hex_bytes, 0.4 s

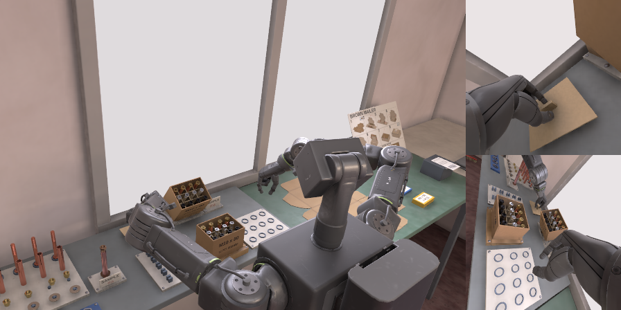R 177 771 1211, -1 100 0, -99 -1 13, 9, tips 13 24 105, 13 55 105, 5 37 62, -8 33 55, -18 32 50. L -259 918 1155, -7 99 7, 68 10 -73, 9, tips 13 -24 105, 13 -54 106, 6 -36 63, -8 -34 56, -18 -33 50. Base. Camera 952, 4 46 88, 100 -8 0

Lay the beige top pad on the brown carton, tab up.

800800800800800800E56800800800800800800800800800800800800800800800800800800800800800FE68047AE7FD81284F7FD800800800800800800800800800800800800
